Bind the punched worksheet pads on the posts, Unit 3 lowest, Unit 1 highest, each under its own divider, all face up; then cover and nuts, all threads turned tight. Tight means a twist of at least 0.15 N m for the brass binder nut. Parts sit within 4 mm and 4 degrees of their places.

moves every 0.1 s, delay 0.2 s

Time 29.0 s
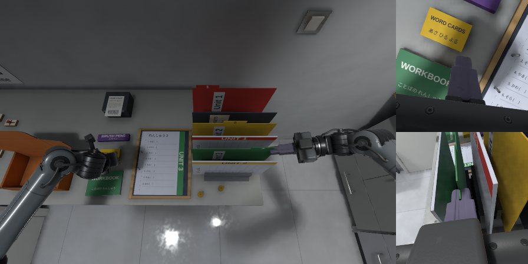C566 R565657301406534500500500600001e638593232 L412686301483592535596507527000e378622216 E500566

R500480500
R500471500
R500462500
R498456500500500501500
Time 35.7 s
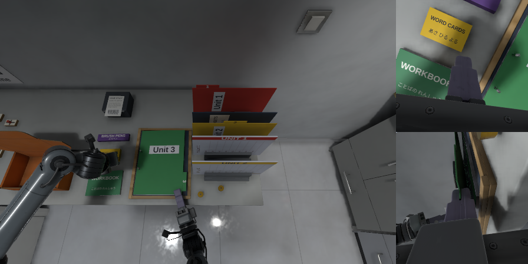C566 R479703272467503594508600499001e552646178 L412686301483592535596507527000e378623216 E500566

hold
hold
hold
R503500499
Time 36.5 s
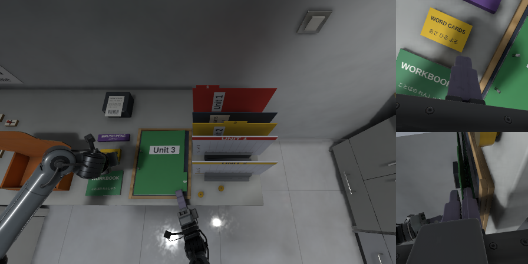C566 R481703272467503594508600499006e553646177 L412686301483592535596507527000e378623216 E500566

R520494493502498498500
R523489495504496496504
R527483496507493493500
R530480498509490490508
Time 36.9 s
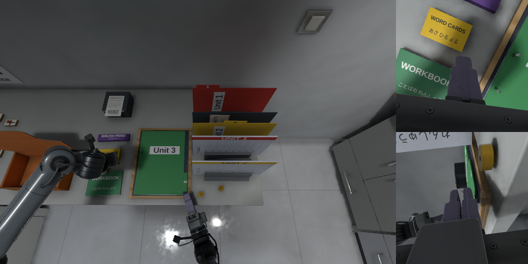C566 R490701268464502593510599501006e563646174 L412686301483592535596507527000e378622216 E500566

R531481499510489489500
R531481500511488490505
R530481500511488490500e553486518
R531482500511489489500e551483519
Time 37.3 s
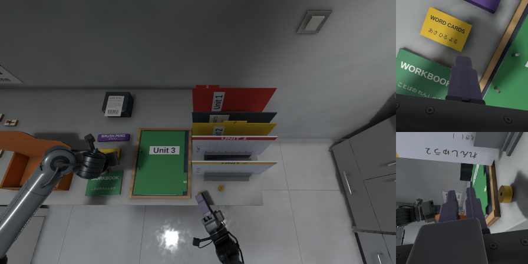C566 R504693267451496587524596517018e584643175 L413686301484592535596507527000e378622216 E500566

R532484500510489489500
R534484500510488490500
R535485499511488490500
R537486499511489490500
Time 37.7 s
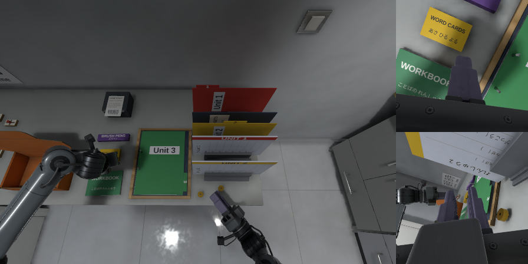C566 R516686267437493577533588535018e607636183 L412686301484592535596507527000e378623216 E500566

R539487499510489490500
R540488499510488489500
R541488500511488490500
R541489501511488490500
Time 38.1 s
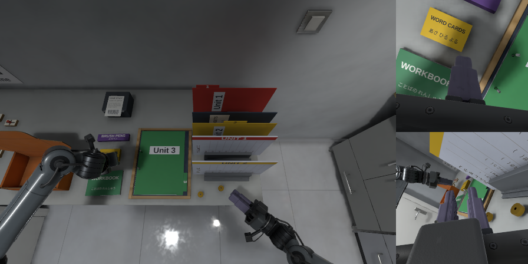C566 R533680266423493564538575554018e625622191 L412686301483592535596507527000e378622216 E500566

R539489503510489490500
R538489505510489490500
R535489507511488490500
R531488509510488490500
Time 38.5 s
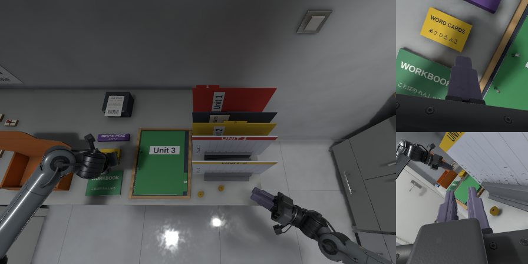C566 R553674267411499546537556574018e637607198 L412686301484592535596507527000e378622216 E500566

R528487512510488490500
R525487514511488490500
R522487516511488490500
R518487517510489489500
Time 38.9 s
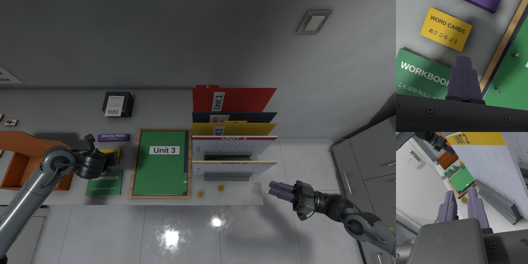C566 R567668272405507529530538588018e643594205 L412686301483592535596507527000e378622216 E500566

R516487519510489489500
R514487520510488490500
R511487521510488490500
R507488520510489490500
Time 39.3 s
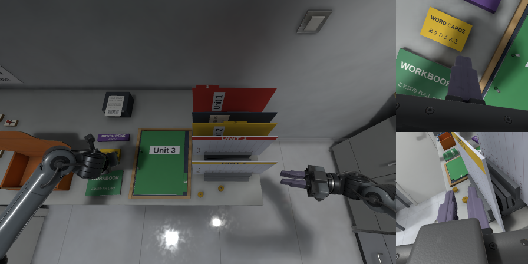C566 R575663280403519514518519597018e645587212 L413686301483592535596507527000e378623216 E500566

R504490518509490491500
R499494514506492493500
R493498509504494496500
R493500505502497498500
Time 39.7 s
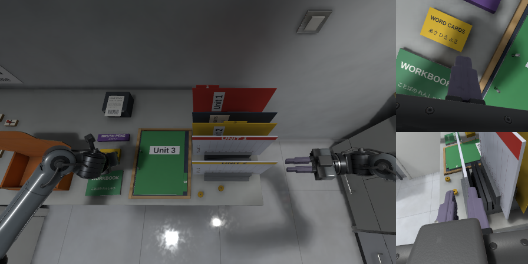C566 R578658288405530504505504600018e644586220 L412686301483592535596507527000e378623216 E500566

hold
hold
hold
hold
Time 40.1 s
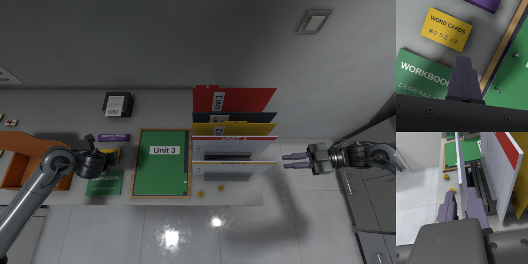C566 R575657290406534500500500600018e643587224 L412686301483592535596507527000e378623216 E500566

R494503500
R489505499
R484506499
R482506500501500500500
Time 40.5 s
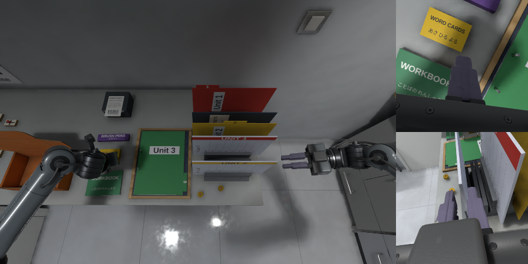C566 R574658290406534500500500600018e643587224 L413686301483592535596507527000e378623216 E500566

R484506500
R489504500
R495502500
hold
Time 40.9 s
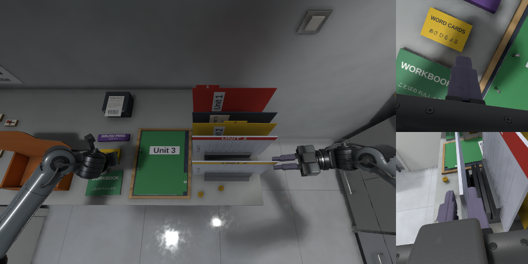C566 R567661290406534500500499600018e642590224 L412686301483592535596507527000e378623216 E500566

R500500500
R500500500500500500481
hold
R500500500
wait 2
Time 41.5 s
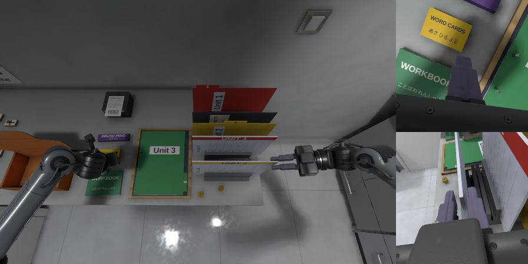C566 R566661290406534500500499600018e642591224 L412686301483592535596507527000e378623216 E500566

hold
hold
hold
R500495500
R500488500
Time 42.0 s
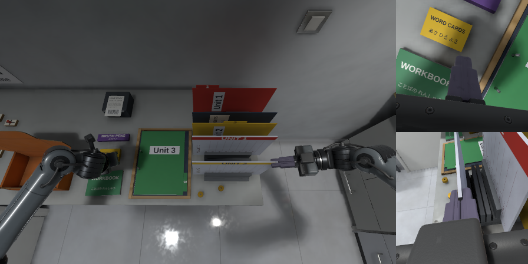C566 R566661290406534500500499600004e642591224 L412686301483592535596507527000e378622216 E500566

R500478500
R500470500
R500461500
R498457500499500502500
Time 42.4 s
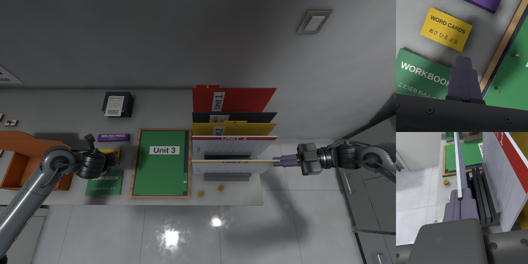C566 R566654290406535500500499600004e643588223 L412686301483592535596507527000e378623216 E500566

R487468499496503504500
R474484498493507508500
R465498496490509510500e500504497
R462506496488510510500
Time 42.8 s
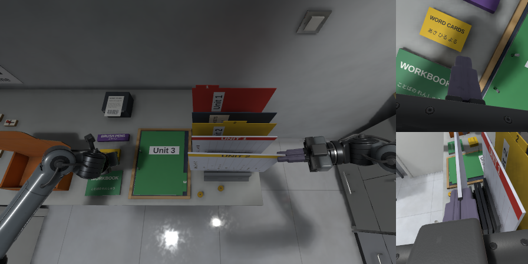C566 R564640290406534501502502600004e645580218 L413686301484592535596507527000e378623216 E500566

R463511496488510511500
R464515494488510511500
R464517493487509511500
R465517493487509510500
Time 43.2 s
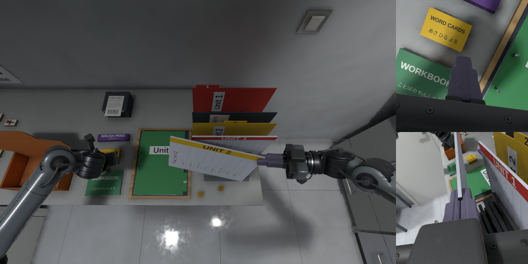C566 R548642288403522511516520597004e645585217 L412686301483592535596507527000e378623216 E500566

R467519493488510510500
R469520491488509511500
R470520490487509511500
R472520490487509510500
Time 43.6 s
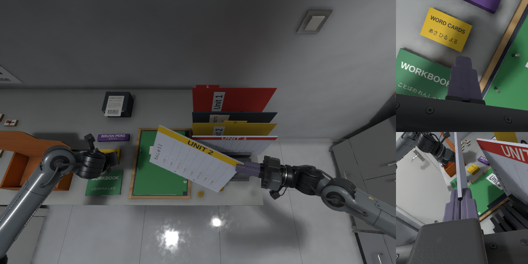C566 R533650285403511524526541588004e641597217 L412686301483592535596507527000e378623216 E500566

R474520490487509510500
R476520490488509510500
R477520490488509510500
R477520490488509511500
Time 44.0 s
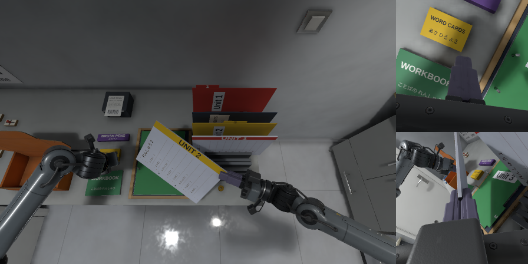C566 R519660280408502538531564571004e634611214 L412686301483592535596507527000e378623216 E500566

R477518491489510511500
R478517492489511510500
R479516493490511510500
R479515494490511510500
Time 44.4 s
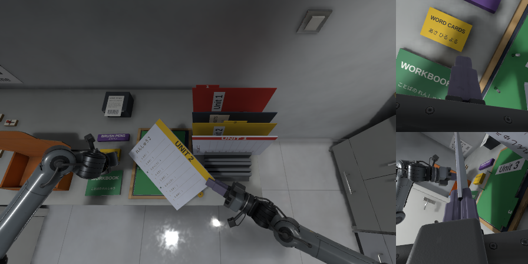C566 R509669276415498553530579553004e624625207 L412686301483592535596507527000e378623216 E500566

R479513495490512510500
R479512496491512510500
R479512497492512510500
R479511498492513509500
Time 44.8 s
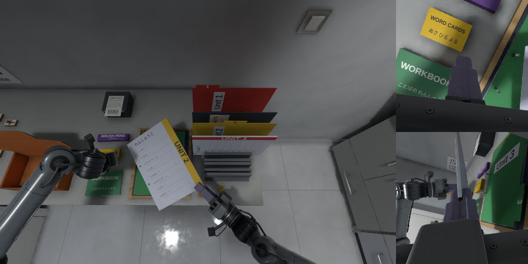C566 R501675274425497566527589535004e610636197 L412686301483592535596507527000e378623216 E500566

R479511498492513509500
R480511498492513509500
R480511499492513509500
R480513499493513509500
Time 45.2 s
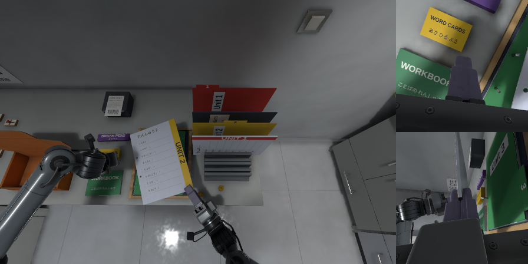C566 R491681273441498581521596517004e592644187 L412686301483592535596507527000e378623216 E500566

R481514499494512508500
R484514499494510507500e459501493
R490513500496507505500
R495512500499504503500
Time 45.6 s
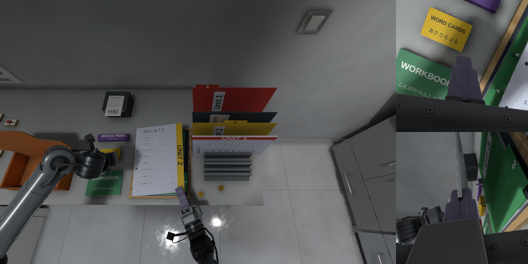C566 R483687272459503591511599502004e570647178 L412686301483592535596507527000e379623216 E500566

R498507500
hold
hold
R500499500502500501500
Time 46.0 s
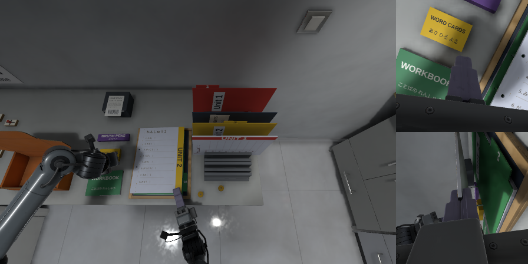C566 R480692272466506594506600496004e561647178 L412686301483592535596507527000e378623216 E500566

hold
hold
R500501501
R500504501
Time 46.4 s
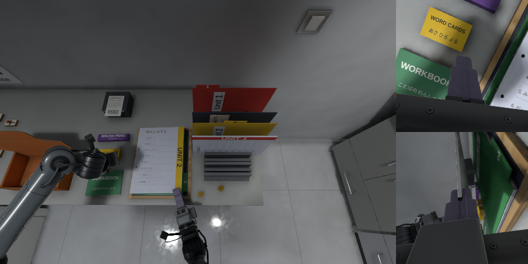C566 R479692272466505594506600496004e561647178 L412686301483592535596507527000e378623216 E500566

R500505500502500501500
R500505500
R500505500
R500505501
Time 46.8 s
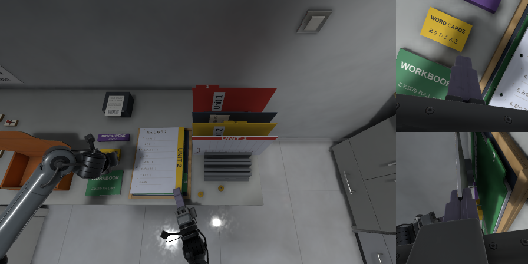C566 R479694272466505594506600497004e560647178 L412686301483592535596507527000e378623216 E500566

R500506500
R500506500
R500508500
R500510500
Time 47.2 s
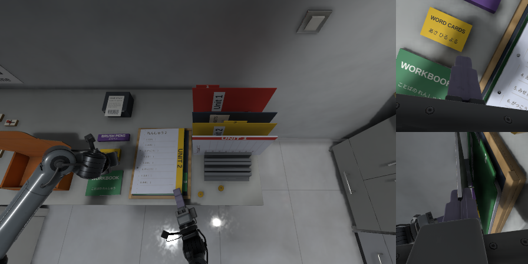C566 R479697272466505594506600497004e558647179 L412686301483592535596507527000e378623216 E500566

R500510500502500499500
R499509500502500497500
hold
hold
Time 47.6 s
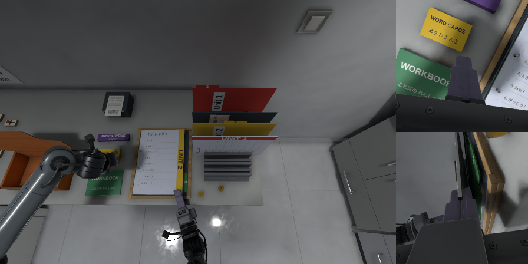C566 R480701272466503594506600499004e555647180 L412686301483592535596507527000e378623216 E500566

R500499500501499500500
R500500500
R500500500500500500510
R500500500500500500506
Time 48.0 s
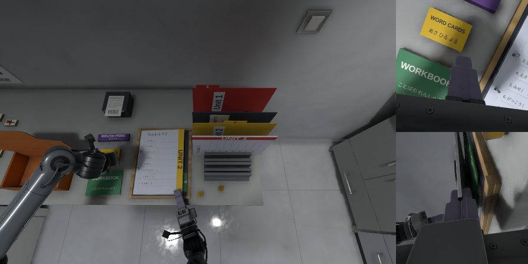C566 R479702272466502594508600500004e554647181 L413686301483592535596507527000e378623216 E500566

hold
hold
hold
hold
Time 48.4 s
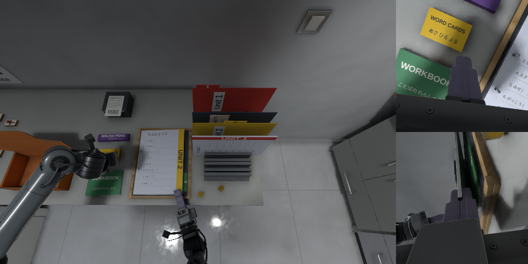C566 R479702272466503594508600500010e554647181 L412686301483592535596507527000e378623216 E500566

hold
R506500497
R512500495
R517500492
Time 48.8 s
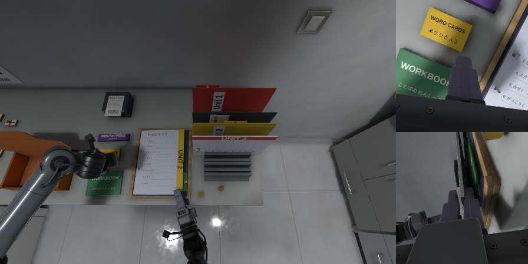C566 R479702272466502594508600500010e554647181 L412686301483592535596507527000e378623216 E500566

R518499492
R519496492501499499500
R521491494503498498503e530498497
R527484498505495495500
